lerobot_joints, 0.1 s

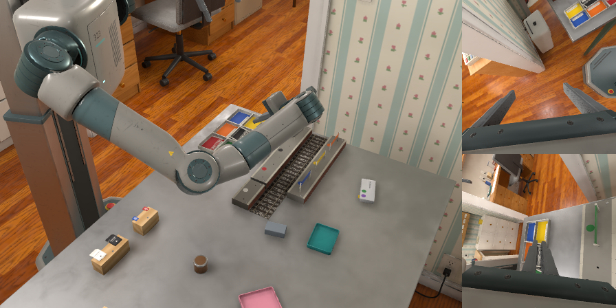R joints 57 11 -51 75 -80 99 -1, 551 68 52, -53 56 -64, 61 -27 -74, 10. L joints 89 104 -63 141 -84 89 -4, 361 486 236, 38 2 -92, -62 -74 -27, 128. Torso joints 662. Base. Camera 670 -1129 900, -13 77 -63, 99 17 0
{"right_j1.pos": 57.2, "right_j2.pos": 11.1, "right_j3.pos": -51.4, "right_j4.pos": 74.6, "right_j5.pos": -80.2, "right_j6.pos": 98.6, "right_j7.pos": -0.5, "right_grip.pos": 8, "left_j1.pos": 89.0, "left_j2.pos": 104.1, "left_j3.pos": -63.0, "left_j4.pos": 141.0, "left_j5.pos": -84.0, "left_j6.pos": 88.9, "left_j7.pos": -4.0, "left_grip.pos": 100, "t1.pos": 662.1, "forward.pos": 0.0, "left.pos": 0.0, "turn_left.pos": 0.0}

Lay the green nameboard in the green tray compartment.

{"right_j1.pos": 61.1, "right_j2.pos": 10.9, "right_j3.pos": -51.8, "right_j4.pos": 74.7, "right_j5.pos": -82.5, "right_j6.pos": 98.4, "right_j7.pos": -0.8, "right_grip.pos": 20, "left_j1.pos": 89.0, "left_j2.pos": 104.1, "left_j3.pos": -63.0, "left_j4.pos": 141.0, "left_j5.pos": -84.0, "left_j6.pos": 88.9, "left_j7.pos": -4.1, "left_grip.pos": 100, "t1.pos": 662.2, "forward.pos": -0.1, "left.pos": -0.2, "turn_left.pos": 0.0}
